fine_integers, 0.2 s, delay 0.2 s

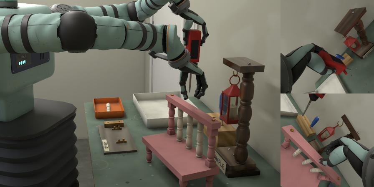R 540 137 1084, 3 -2 -100, 70 71 1, 25, tips 14 19 104, 18 57 105, 4 57 106. L 501 330 1209, -5 4 -100, -88 -47 2, 36, tips 11 -12 105, 18 -61 105, 5 -61 105. Base. Camera 753 -907 1415, -32 90 -30, 94 34 0
54047,13650,108353,11829,28758,-77,2513,1403,1924,10448,1814,5714,10474,401,5681,10551,50060,32981,120883,-26813,16150,984,3638,1139,-1171,10471,1769,-6052,10521,466,-6085,10527,0,0,0

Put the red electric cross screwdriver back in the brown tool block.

53938,13551,115790,11801,28794,-96,6175,1277,-43,10455,1818,7958,10558,398,7731,10560,52460,40987,115519,-26845,15769,820,2127,1388,-3793,9916,1712,-4546,10121,406,-5186,10261,-5,-4,-2
